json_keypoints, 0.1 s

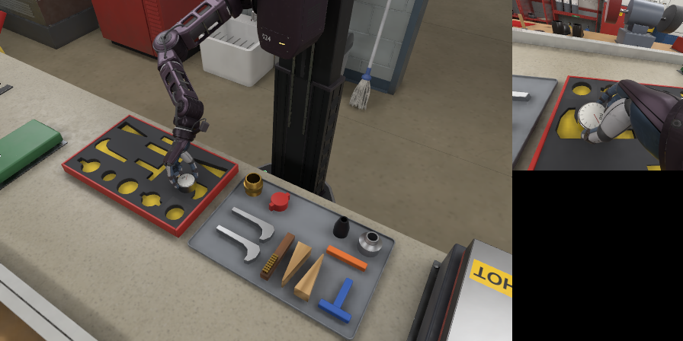R 598 62 56, 11 51 -86, 98 -21 0, 33, tips 13 7 104, 13 68 105, 5 36 60, -8 34 54, -18 33 49. Base. Camera 1007 675 849, -52 -44 -73, -65 76 0
{"arm": {"points": [585.1, 1.3, 158.9, 572.4, 67.6, 56.3, 624.0, 56.4, 56.2], "thumb": [12.5, 6.7, 104.4], "index": [12.9, 67.8, 105.3], "middle": [5.0, 36.5, 60.3], "ring": [-8.4, 33.9, 53.6], "little": [-17.8, 32.8, 48.5]}, "base": [0.0, 0.0, 0.000]}

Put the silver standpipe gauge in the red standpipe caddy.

{"arm": {"points": [584.9, 1.8, 164.2, 579.8, 66.5, 61.6, 616.1, 58.6, 61.6], "thumb": [13.5, 19.2, 103.9], "index": [13.9, 55.9, 104.3], "middle": [5.0, 36.5, 57.3], "ring": [-8.5, 33.9, 51.9], "little": [-17.1, 32.8, 46.8]}, "base": [-0.1, -0.2, 0.000]}
